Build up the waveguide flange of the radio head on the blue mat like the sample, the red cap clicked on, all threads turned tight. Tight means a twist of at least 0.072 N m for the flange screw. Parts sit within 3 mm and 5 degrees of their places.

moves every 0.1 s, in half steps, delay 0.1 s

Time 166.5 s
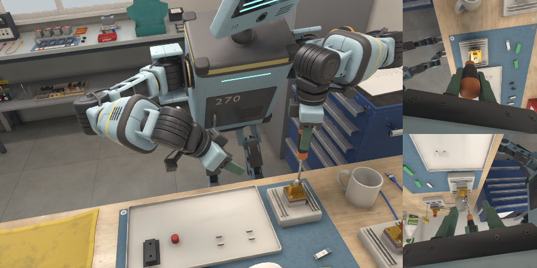C538 R512630386560575527458500591049e423608419 L557626399500600500491500400029e616588445

L501500498500386500500
L503500497500384500500
L503500497498384499500
L503500499498386499500e496476511
L503498499500386500500
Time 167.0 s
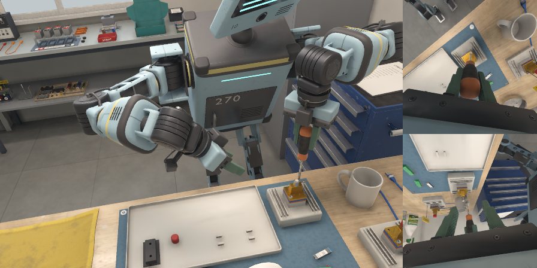C538 R512630386560575527458500591049e423608419 L557626398500600500584500446029e616583447

L504498499500384500500
L504500499500384500500
L504500501500384500500e493472514
L502500501500384500500
L501498503499384497500
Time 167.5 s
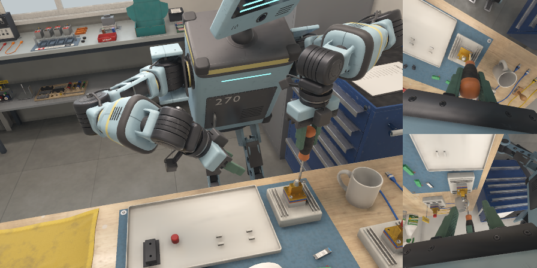C538 R512630386560575527458500591049e423608419 L558626398500600500588500548029e614577450

L501500503499384497500
L503500503500388500500
L504500501499422502500
L502498501500468500500
hold
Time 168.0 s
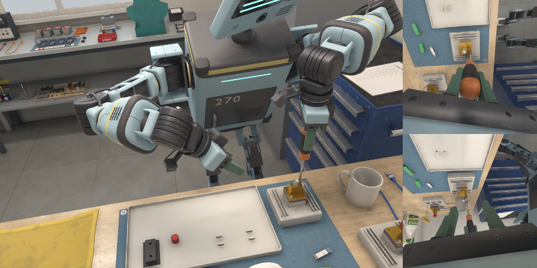C538 R512630386560575527458500591049e423608419 L558626399500600500510500600029e612571454

hold
L500508500
L500514500500508500500
L501510498500548500500e506510494
L499504497500592500500e510518491
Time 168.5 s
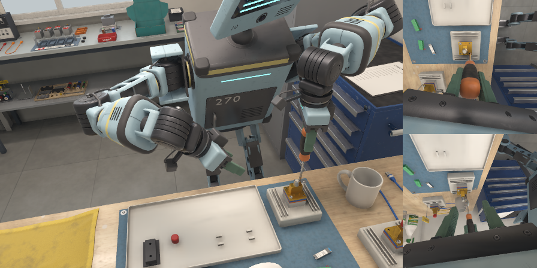C538 R512630386560575527458500591049e423608419 L558627399500600500509500600029e612571453

L497504497502616501500
L497504497502620501500
L497504497501618503500
L496504499501618503500e508524488
L494504498501618503500
